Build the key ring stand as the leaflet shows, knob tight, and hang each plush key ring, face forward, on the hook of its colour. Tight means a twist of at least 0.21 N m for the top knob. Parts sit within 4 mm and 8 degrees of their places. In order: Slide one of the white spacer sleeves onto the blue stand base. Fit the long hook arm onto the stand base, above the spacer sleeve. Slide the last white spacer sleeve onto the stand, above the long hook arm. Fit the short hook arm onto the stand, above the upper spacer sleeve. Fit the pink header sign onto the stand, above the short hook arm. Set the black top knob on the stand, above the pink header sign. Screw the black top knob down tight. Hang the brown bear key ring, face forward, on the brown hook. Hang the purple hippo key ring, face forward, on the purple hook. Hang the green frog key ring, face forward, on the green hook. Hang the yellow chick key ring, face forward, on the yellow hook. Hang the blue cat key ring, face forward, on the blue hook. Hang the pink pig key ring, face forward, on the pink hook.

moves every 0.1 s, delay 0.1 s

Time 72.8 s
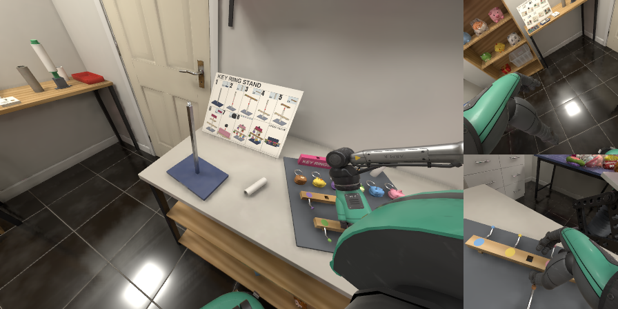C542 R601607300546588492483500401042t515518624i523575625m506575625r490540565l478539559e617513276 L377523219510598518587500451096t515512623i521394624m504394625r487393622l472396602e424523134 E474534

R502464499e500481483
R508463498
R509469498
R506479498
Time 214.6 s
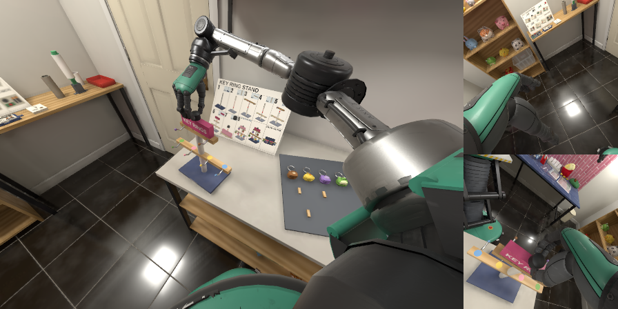C546 R471566361499600498443498418028t515524624i524566626m506568625r490540566l479539560e540528326 L372524232510598518587500450096t515512623i521394624m504394625r487393622l472396602e418518143 E475543

Rt501514497i499496498m500492498r500500497l500500498
Rt501512498m500493499l501500497
R500500500500501500500t501511498i499495499
R500500500500512500500t501512498i499494499m500492498r500500497l501501497
R501500500500526500500t500512497
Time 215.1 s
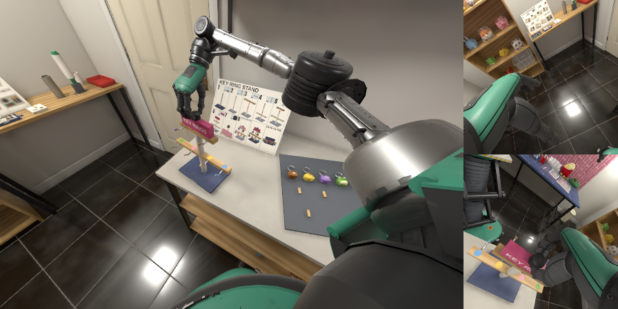C546 R472566361499600498441498419025t515527624i524566625m506566625r490540563l479539557e543528326 L372524232510598518587500450096t515512623i521394624m504394625r487393622l472396602e418518143 E475543

R501500500500537501500r500500497l500500498
R501501500500544501500t501514496i499494498m499492497r500501497l500500498e552498498
R500501500500547501500t502515496i499493498m499491497l500500498
R500501500500548501500t502517495i499492498m499490496r500501497l500501498
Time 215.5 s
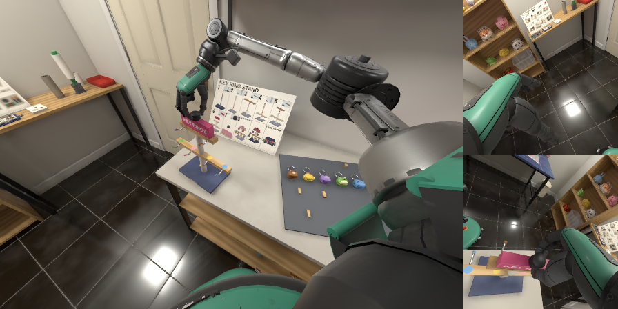C546 R472566361499600499407499464024t514527624i524566625m506566626r490541559l479540554e564528326 L372524232510598518587500450096t515512623i521394624m504394625r487393622l472396602e417518143 E475543

R500500500500548501500m500490496l500501498e534485490
R500500500499547501500r500501498
R500501500499546501500
R499501499499546500500r500501499l500501499
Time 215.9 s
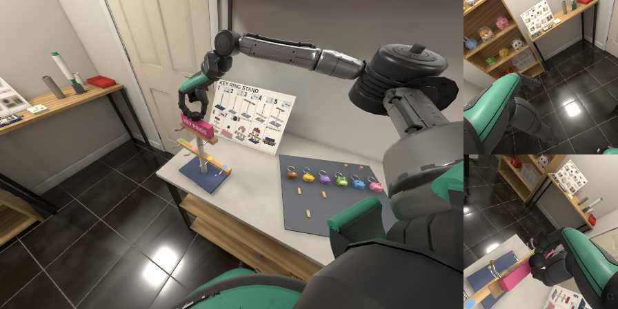C545 R472567361498600500406498533023t514527624i524566625m506566625r490542557l478541552e574522322 L372525233510598518587500450096t515512623i521394624m504394625r487393622l472396602e418519143 E475543

R499500499500547500500
R499501500500547500500e483482501
R500501500500548500500
R500500500500549499500
